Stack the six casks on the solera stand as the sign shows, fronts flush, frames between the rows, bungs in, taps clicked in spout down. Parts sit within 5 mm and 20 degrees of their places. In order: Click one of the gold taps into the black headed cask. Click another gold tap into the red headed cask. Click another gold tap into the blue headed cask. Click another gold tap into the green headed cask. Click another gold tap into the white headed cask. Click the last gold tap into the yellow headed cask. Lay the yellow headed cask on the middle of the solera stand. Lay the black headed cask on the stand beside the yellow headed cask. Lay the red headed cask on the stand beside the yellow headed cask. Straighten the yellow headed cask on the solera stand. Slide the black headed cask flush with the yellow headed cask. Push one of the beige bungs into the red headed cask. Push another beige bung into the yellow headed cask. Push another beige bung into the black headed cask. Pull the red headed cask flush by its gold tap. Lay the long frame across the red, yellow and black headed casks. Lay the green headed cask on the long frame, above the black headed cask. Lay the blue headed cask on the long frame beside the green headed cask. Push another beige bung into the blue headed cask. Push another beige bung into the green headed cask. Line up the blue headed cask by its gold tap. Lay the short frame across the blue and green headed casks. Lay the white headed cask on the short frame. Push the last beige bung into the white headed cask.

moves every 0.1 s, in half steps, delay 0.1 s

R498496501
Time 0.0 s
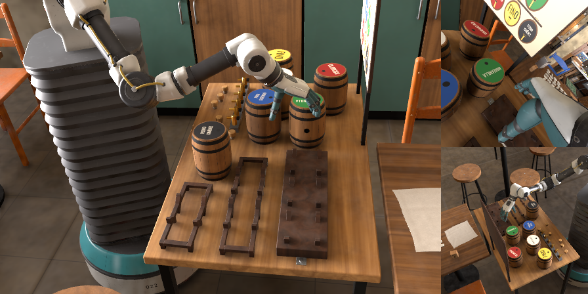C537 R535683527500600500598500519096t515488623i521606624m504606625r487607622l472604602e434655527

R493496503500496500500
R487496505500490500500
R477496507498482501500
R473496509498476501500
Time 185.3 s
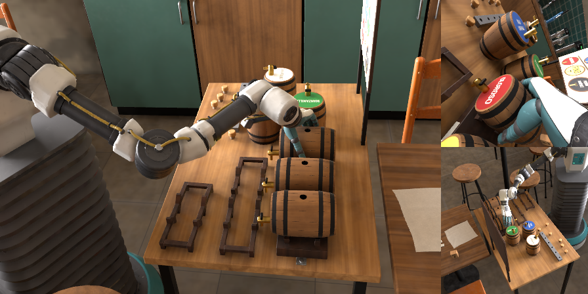C537 R540704517535594493515501599096t515486622i521606623m505605626r488604622l472600604e450660462

R496500500
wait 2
Rt498553499m500474500
R497496499t498542502i499474505m500480501r501489502
Rt498513503i500491503m500493501r500496501
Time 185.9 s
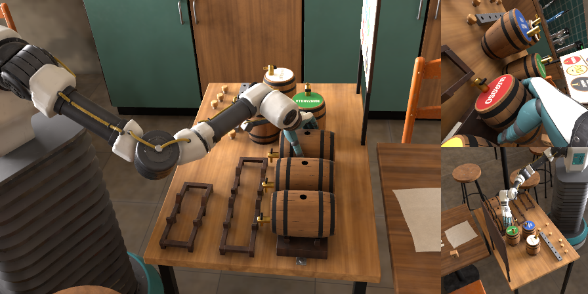C537 R541706517535593493515501599096t516486622i521607623m504605626r488604622l472600604e450661463

R496496502t499499500i500501500m500501500r500501500l500501499
Rt499497499i500502498m500503498r500503499l500503498
R496498502t499496499i500503498m500505497r500505497l500506497
Rt500491494i500511492m500512492r500512493l500511493
Rt500492493m500510493r500509495l500508495
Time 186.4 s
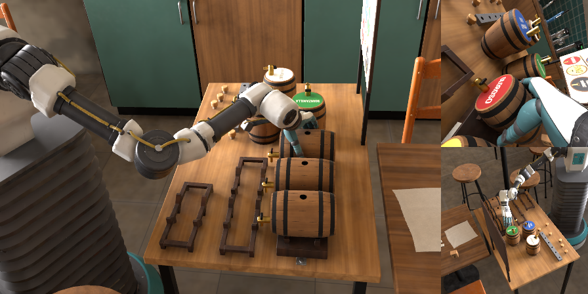C537 R540705517535593494515501599096t515481620i521611621m504610624r488608620l472605602e450661463

Ri500504497m500504497r500505497l500505496
Rt502493494i500497502l500502498
Rt503494496
Rt503492494l500503498
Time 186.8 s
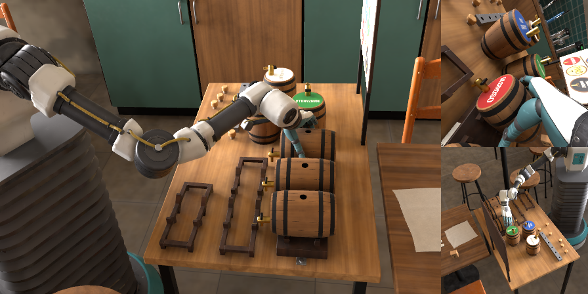C537 R540705517535593493515501599096t512475615i521617617m504616619r488616616l472610598e450661463

Rt502488492i500499501
Rt502488492
Rt503487492
Rt504488492
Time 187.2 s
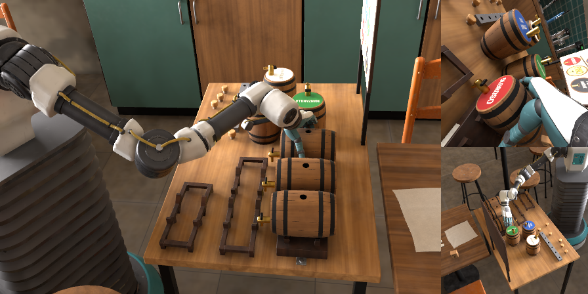C537 R541705518535593493515501599096t513470612i521615619m504616620r488615616l472612596e450661464

Rt505490492
Rt505491492
hold
Rt505493495
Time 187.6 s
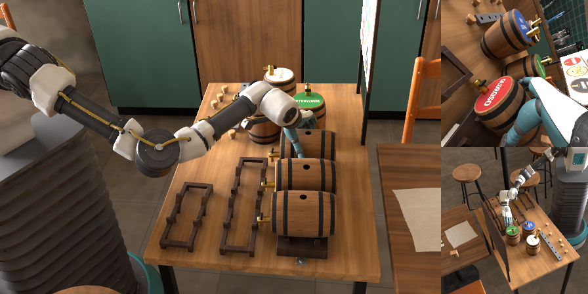C537 R541705518535593493515502599096t513464608i521615619m504616620r488615616l472613596e450661464

hold
Rt504493495
hold
Rt503493494
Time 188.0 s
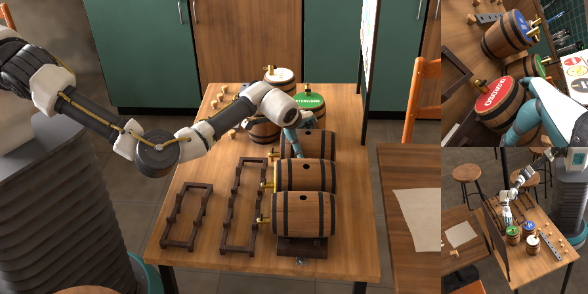C537 R541705518535593493515502599096t515463608i521615619m504616620r488615616l472613596e450661464

Rt502493494
hold
Rt501493494
hold
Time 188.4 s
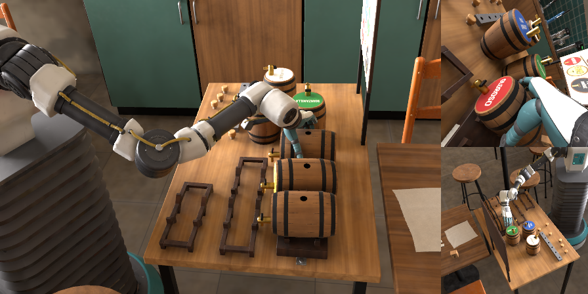C537 R541705518535593493515501599096t515464608i521615619m504616620r488615616l472613596e450661464

hold
Rt502493494
Rt500494494
Rt502493494
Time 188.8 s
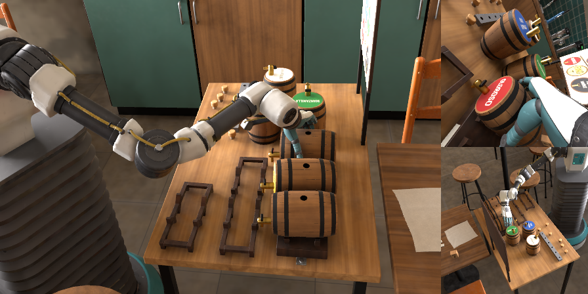C537 R540705518535593493515501599096t516464608i521615619m504616620r488615616l472613596e450661463

Rt500494494
Rt503494495
Rt501493494
Rt501494495
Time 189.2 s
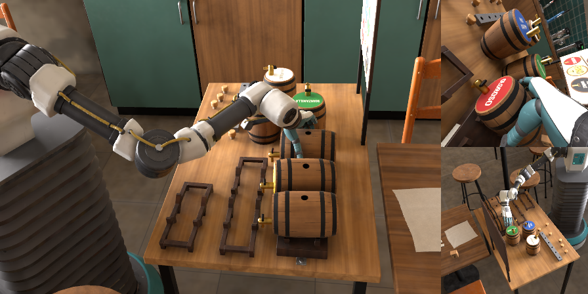C537 R540705518535593493515502599096t515463607i521615619m504616620r488615616l472613596e450661464

Rt503494495
Rt501495495
Rt500495495
Rt501495495
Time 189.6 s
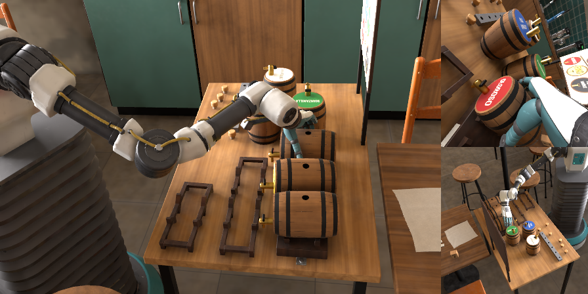C537 R541705518535593493515502599096t516463608i521615619m504616620r488615616l472613596e450661464

Rt501493495
Rt501494495
Rt499494494
Rt498494494
